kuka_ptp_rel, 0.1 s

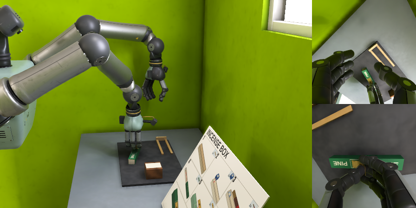R joints 122 0 -126 94 -41 26 -67, 522 75 62, 3 17 -99, -24 -96 -17, 0, tips 0 -6 144, 23 0 145, 0 7 147, -23 -2 145. L joints 131 -13 139 70 69 49 -4, 640 275 209, 0 0 -100, 70 -71 0, 40, tips 0 30 145, 23 -28 146, 0 -28 147, -23 -28 147. Torso joints 593. Base. Camera 414 -1299 637, 14 95 -28, 99 -14 0

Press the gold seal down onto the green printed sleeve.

R: PTP_REL {A1 0.19, A2 -2.96, A3 -0.75, A4 -2.68, A5 -1.88, A6 2.76, A7 -0.42}
